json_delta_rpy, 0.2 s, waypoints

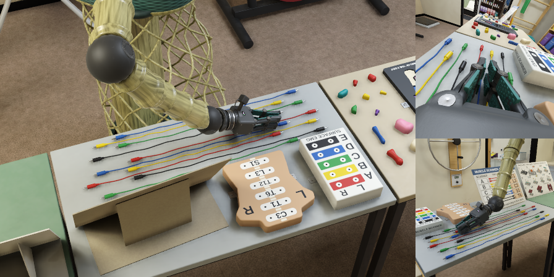R 600 -239 37, 61 71 -34, 76 -65 0, 8. Camera 1133 -1498 1464, -35 57 -74, 86 50 -2

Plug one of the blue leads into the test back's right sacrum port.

{"arm": {"position": {"x": 0.7, "y": 1.6, "z": -3.4}, "grip": 0.29}}
